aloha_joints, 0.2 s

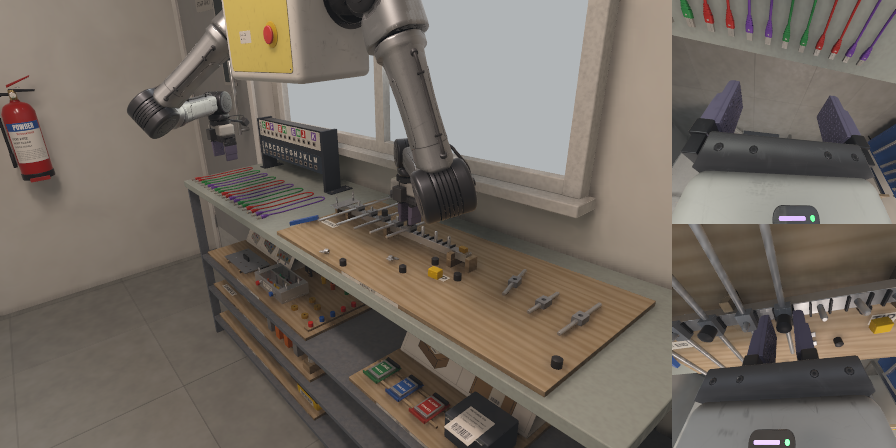R joints -2 26 -51 117 15 -94 57, 237 -113 889, 0 0 -100, -2 -100 0, 24. L joints -51 17 54 117 48 -91 -33, 39 569 991, 0 0 -100, 0 -100 0, 94. Torso joints 558. Base. Camera -559 -888 1337, 54 75 -38, 80 -60 -6
[-0.890, 0.304, 0.948, 2.049, 0.835, -1.580, -0.583, 1.00, -0.036, 0.462, -0.897, 2.037, 0.255, -1.643, 0.996, 0.26, 0.558, 0.000, 0.000, 0.000]

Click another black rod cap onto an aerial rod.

[-0.890, 0.304, 0.948, 2.049, 0.835, -1.580, -0.583, 1.00, -0.034, 0.463, -0.893, 2.064, 0.259, -1.669, 1.000, 0.26, 0.558, 0.000, 0.000, 0.000]
